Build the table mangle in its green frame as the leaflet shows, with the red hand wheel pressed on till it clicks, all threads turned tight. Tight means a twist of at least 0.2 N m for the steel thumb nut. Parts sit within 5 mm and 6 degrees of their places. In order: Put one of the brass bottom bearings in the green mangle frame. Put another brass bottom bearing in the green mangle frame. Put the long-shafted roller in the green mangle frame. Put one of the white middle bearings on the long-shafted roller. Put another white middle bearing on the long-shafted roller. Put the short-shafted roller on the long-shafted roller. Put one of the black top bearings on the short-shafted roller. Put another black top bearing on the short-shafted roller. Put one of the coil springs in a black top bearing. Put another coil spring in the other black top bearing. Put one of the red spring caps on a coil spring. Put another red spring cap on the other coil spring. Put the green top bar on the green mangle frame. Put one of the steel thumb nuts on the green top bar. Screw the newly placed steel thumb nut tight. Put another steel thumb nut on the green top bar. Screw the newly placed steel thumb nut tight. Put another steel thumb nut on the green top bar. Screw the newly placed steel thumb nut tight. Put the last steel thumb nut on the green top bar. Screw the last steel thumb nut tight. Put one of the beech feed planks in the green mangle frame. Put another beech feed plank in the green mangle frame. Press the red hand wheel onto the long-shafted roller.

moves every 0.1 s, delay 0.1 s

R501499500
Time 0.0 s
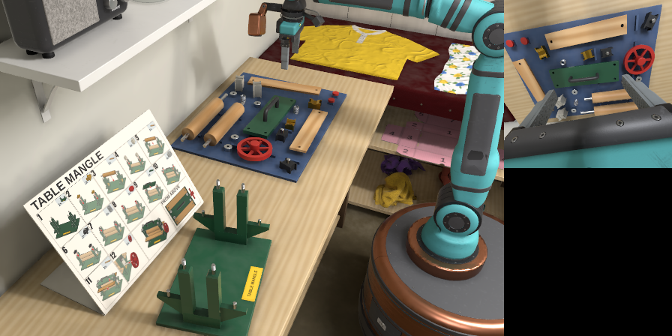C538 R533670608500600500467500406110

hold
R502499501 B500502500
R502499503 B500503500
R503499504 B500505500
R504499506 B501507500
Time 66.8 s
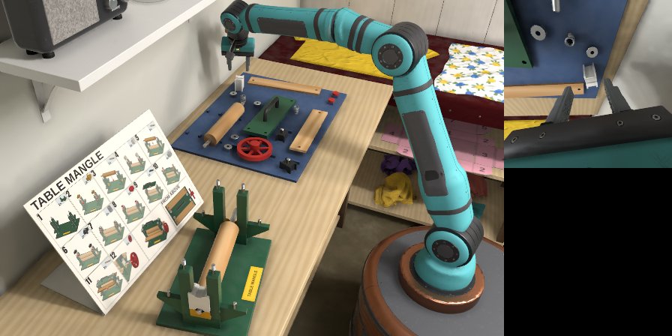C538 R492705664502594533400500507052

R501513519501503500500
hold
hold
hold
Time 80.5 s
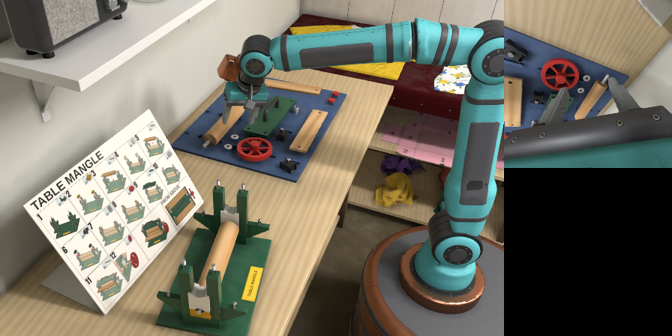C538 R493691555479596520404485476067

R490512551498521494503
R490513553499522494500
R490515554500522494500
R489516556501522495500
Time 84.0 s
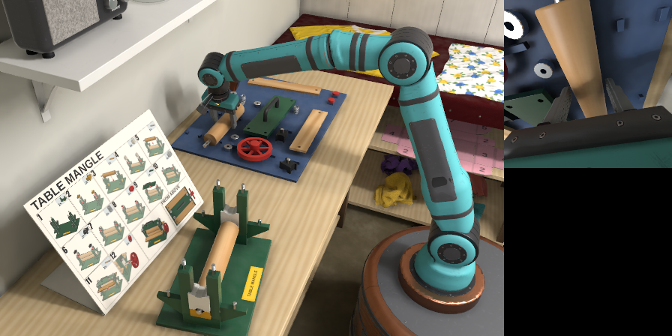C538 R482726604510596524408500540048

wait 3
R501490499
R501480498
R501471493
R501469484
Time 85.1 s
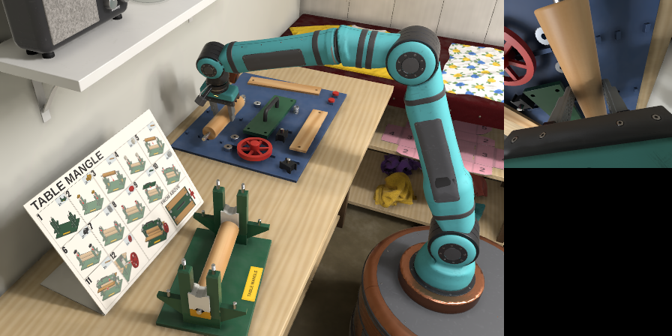C538 R482713595510596524408500540047

R501470440
R501470439
R501471439
R501472438
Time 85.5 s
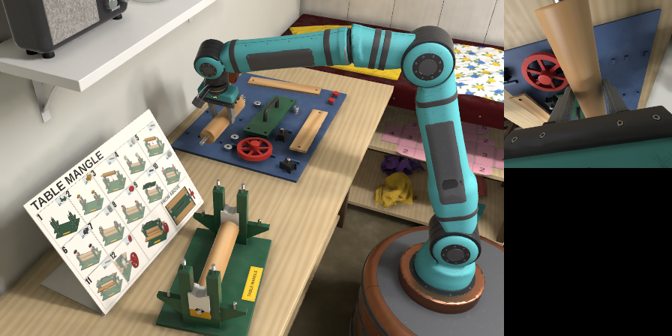C538 R482703574510596524408500540047

R502473438
R502474438
R502475438
R501475438
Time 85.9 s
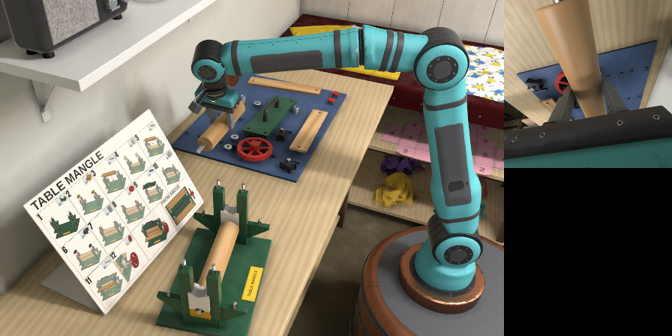C538 R483693549510596524408500540047

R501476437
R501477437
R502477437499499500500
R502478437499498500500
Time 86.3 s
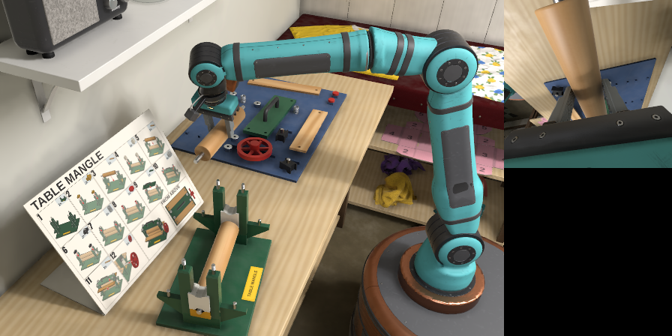C538 R483686530510596525408500540047

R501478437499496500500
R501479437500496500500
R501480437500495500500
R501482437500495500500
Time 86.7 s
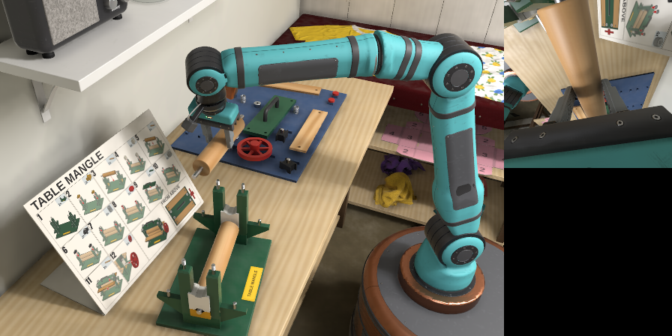C538 R483678507509596525407500537034

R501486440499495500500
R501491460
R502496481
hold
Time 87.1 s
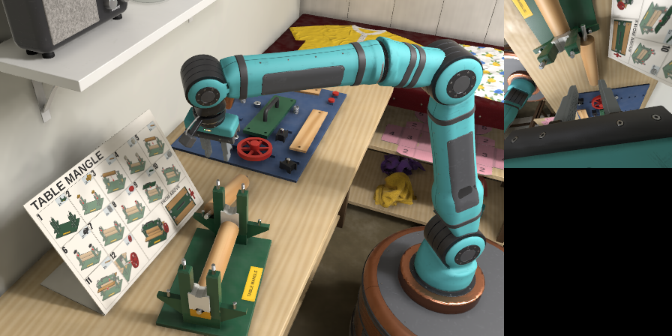C538 R483673486508596525405499531035

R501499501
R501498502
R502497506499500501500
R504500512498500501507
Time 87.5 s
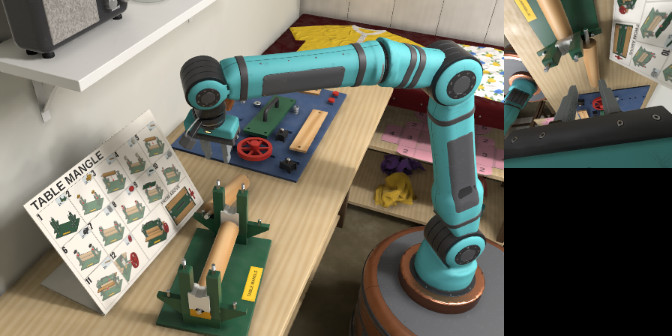C538 R484673485508597525405500531035

R506510519496501502500
R507522525493501502516
R507534528490501504500
R508541530488501504511
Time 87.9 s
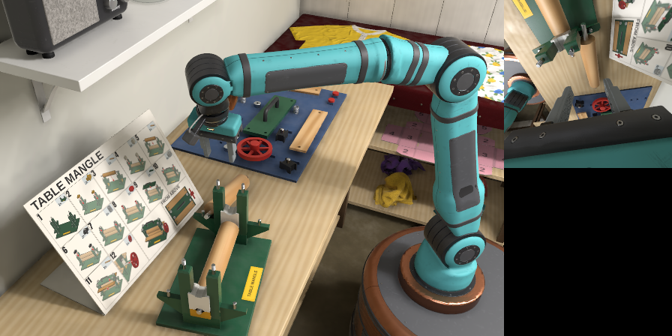C538 R485677491507598521405500532058

R508546529488501505500
R507546527488502505500
R506544523490502504500
R505538518491501503500
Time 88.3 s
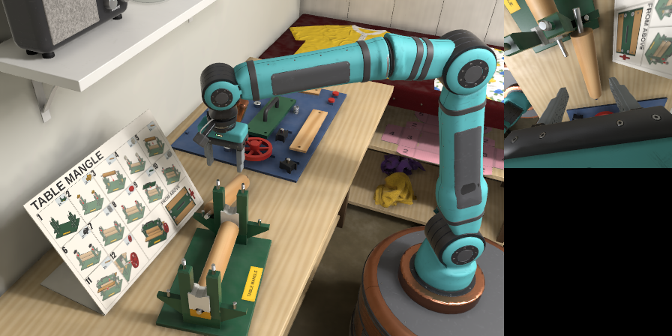C538 R487693501502600506406500533069

R504530512494500502500
R502520506
R502509503499501501500
hold
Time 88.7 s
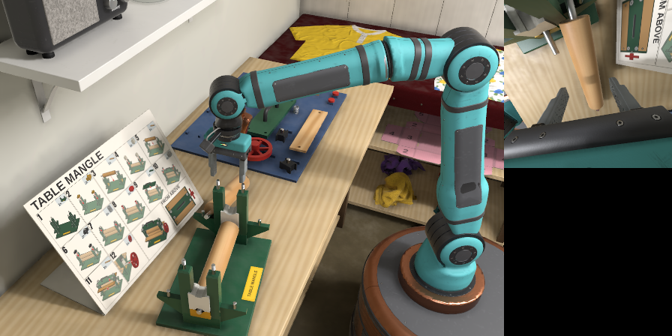C538 R488705506499600497406500534069

hold
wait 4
R501499501
R501498502
hold
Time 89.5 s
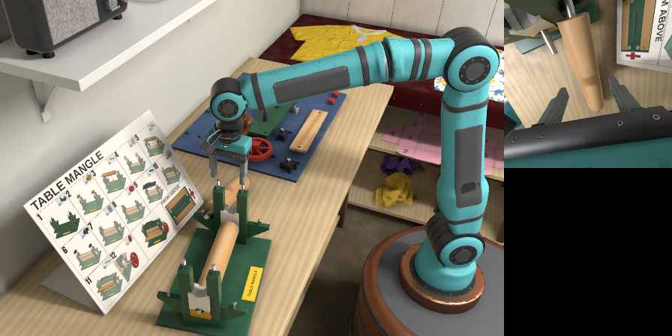C538 R488706506499600497406500535069

hold
hold
R501509500
R501520499
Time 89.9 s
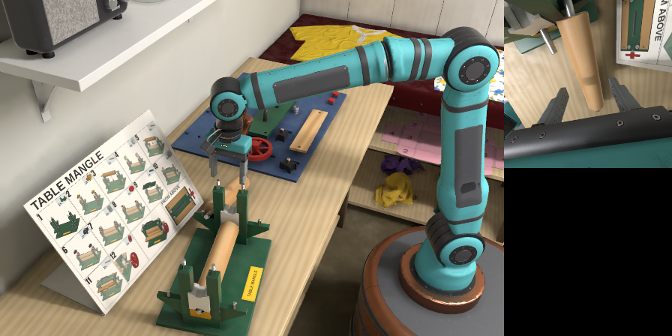C538 R488706507498600497406500535069

R501530499500499500500
R501532500
R501527500
R501522501
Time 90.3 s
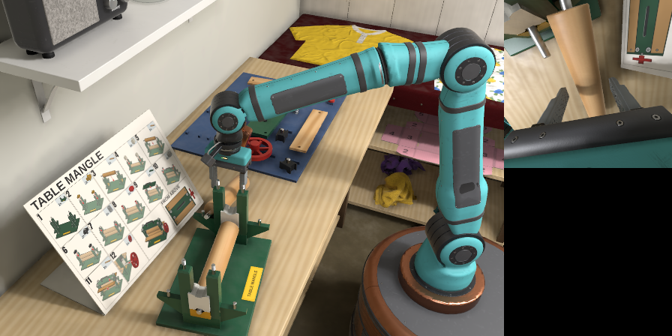C538 R488716506499600497406500534069

R501512500
hold
hold
R502498501500500500466
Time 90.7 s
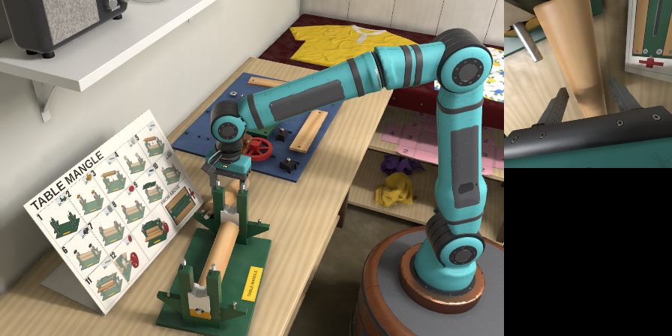C538 R488721506499600497406500534069

hold
hold
hold
hold
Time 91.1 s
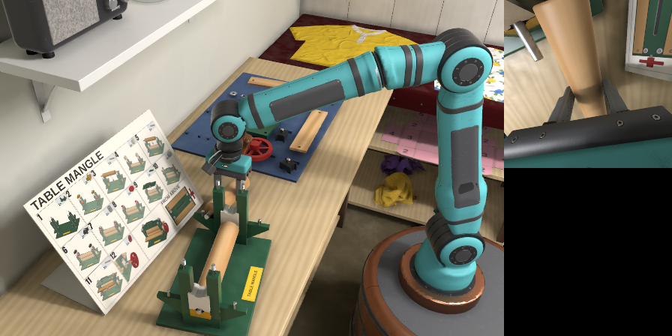C538 R488721506499600497406500534047

hold
R501489503
R502478507
R503464510
R504454511
R503447508
